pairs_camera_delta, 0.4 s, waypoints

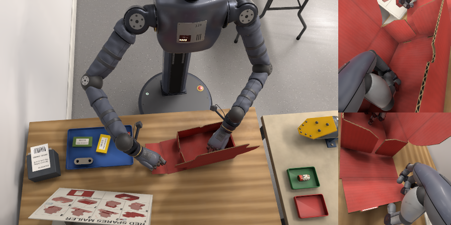R -73 224 1367, 3 42 90, 93 32 -18, 30, tips 15 16 107, 16 78 108, 6 44 75, -10 40 66, -21 39 60. L 193 176 1431, -18 57 80, 57 -61 56, 0, tips 21 -44 81, 18 -45 123, 6 -43 75, -10 -40 66, -22 -39 60. Base. Camera 1383, 4 -41 -91

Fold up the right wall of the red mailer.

R: position x=-20 y=+13 z=+11 rotation rx=+0.4 ry=+0.3 rz=+0.1 grip=-3 thumb thumb_x=+4 thumb_y=+3 thumb_z=-2 index index_x=+0 index_y=+0 index_z=+0 middle middle_x=+0 middle_y=+0 middle_z=+0 ring ring_x=+0 ring_y=-1 ring_z=+1 little little_x=+0 little_y=+0 little_z=+0 | L: position x=+0 y=+6 z=+20 rotation rx=+1.5 ry=+0.8 rz=-0.2 thumb thumb_x=+0 thumb_y=-1 thumb_z=-1 index index_x=-2 index_y=-9 index_z=+3 middle middle_x=+0 middle_y=+0 middle_z=+0 ring ring_x=+0 ring_y=+0 ring_z=+0 little little_x=+1 little_y=+0 little_z=-1 | base forward=+0 left=+0 turn_left=+0.1
